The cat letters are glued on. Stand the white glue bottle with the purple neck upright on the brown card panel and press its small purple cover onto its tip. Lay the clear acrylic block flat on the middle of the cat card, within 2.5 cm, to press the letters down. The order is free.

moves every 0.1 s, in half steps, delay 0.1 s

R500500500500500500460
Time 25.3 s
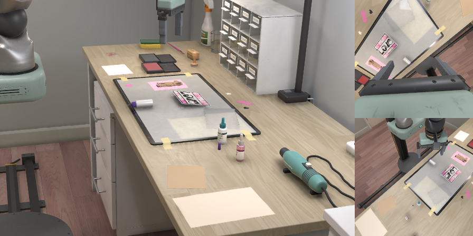C523 R499620697500600499462500408110e415531683

R498502502500504500500
R494506504502512498500
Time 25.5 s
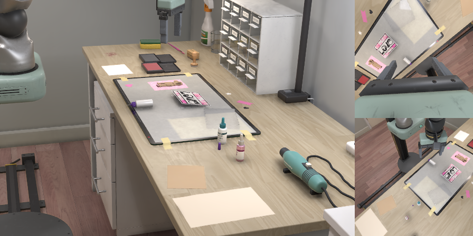C523 R499620697500600499462500408080e415531683

R490512510502526496500
R484520514504540494500
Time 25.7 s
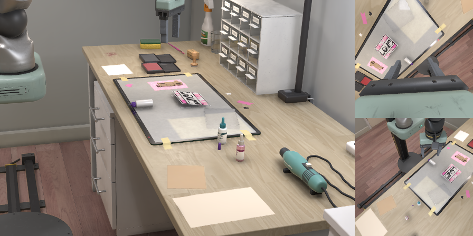C523 R498622698502600500452501412070e414530684

R480526520506552492500
R478528520506558492500
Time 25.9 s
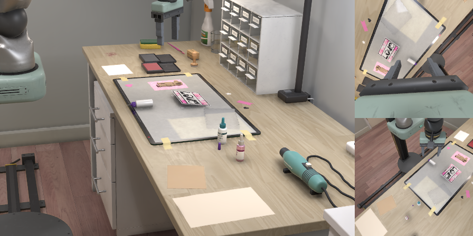C523 R496625700505600502436505423070e412528686

R476530522508560492500
R476534522510562492500
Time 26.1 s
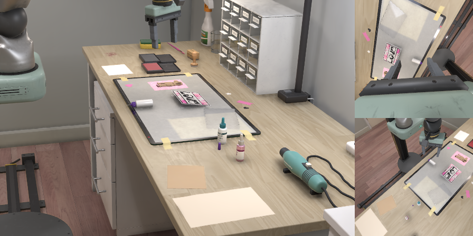C523 R493628703509600503421509440070e409526689

R474536520510562492500
R476538522512560492500
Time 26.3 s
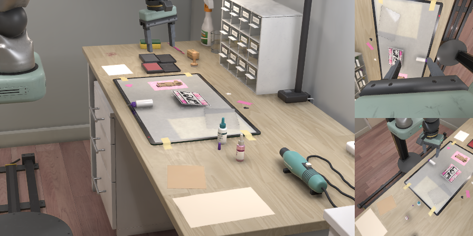C523 R491631705512599504411512456070e408525690

R476540522514560492500
R476544522514562494500
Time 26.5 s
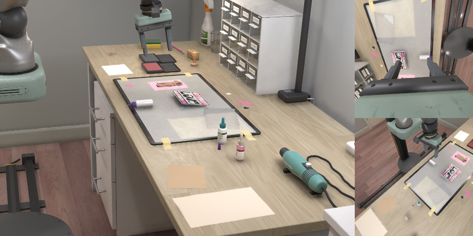C523 R488637708517598506403518484070e406524694

R476546522514560494500
R476548522516560494500
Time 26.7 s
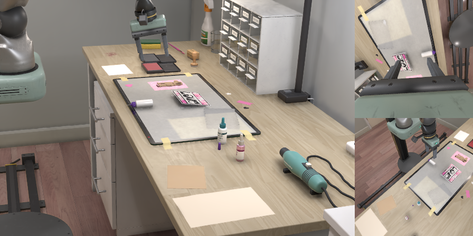C523 R485642710521597507402521508070e407523696

R474552520518560496500
R476554522520560496500
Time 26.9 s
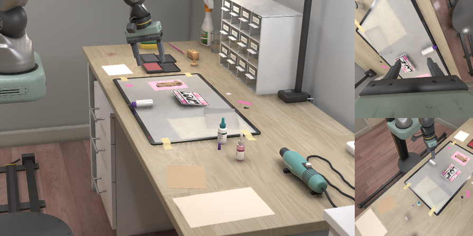C523 R482647712525597508407521532070e408524698

R476556522520560496500
R474560522522558496500
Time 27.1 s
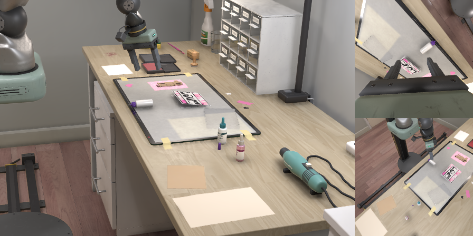C523 R480654715529595510418519554070e410525700

R476562522522558496500
R476564520524558496500
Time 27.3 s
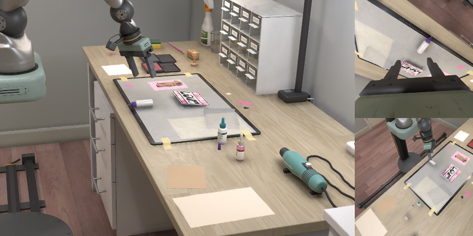C523 R477661717533594511432515572070e415527701

R476562522524554496500
R478556518522548498500
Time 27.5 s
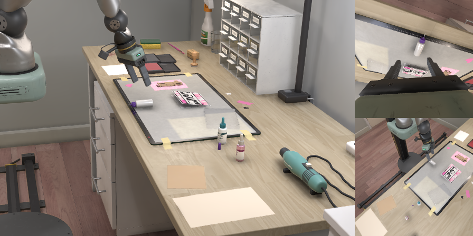C523 R474668720537592512450508586070e420530700

R484544514516538498500
R490530508512526498500
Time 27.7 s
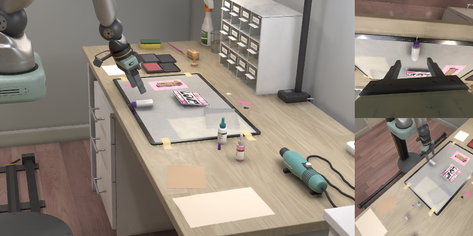C523 R473673721539591513464503593070e425534699

R494516506506514500500
hold
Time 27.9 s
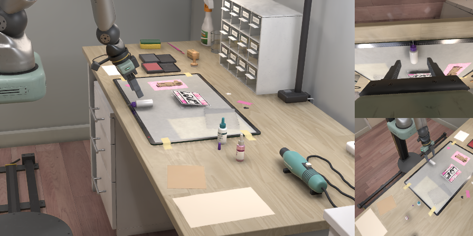C523 R472675722540591513470500595070e427535698

R500500502
hold
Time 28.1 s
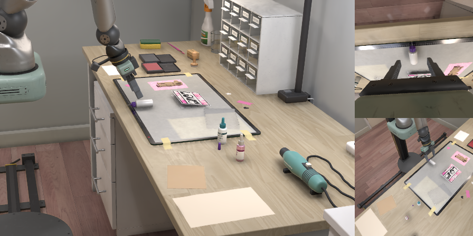C523 R472675722540591512470500595070e427535698

R500500500500500500468
R502504500
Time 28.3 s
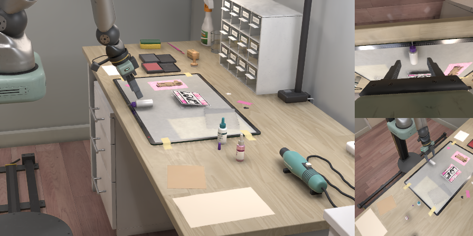C523 R472675722540591512470500595064e427535698

R504512500
R508524502
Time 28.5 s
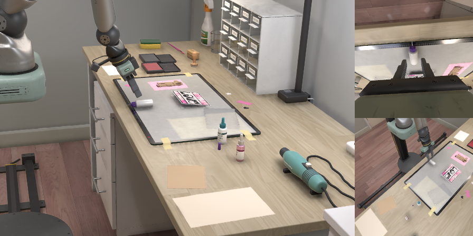C523 R472676722540591512470500595038e429536698

R510534502500502500500
R512536502
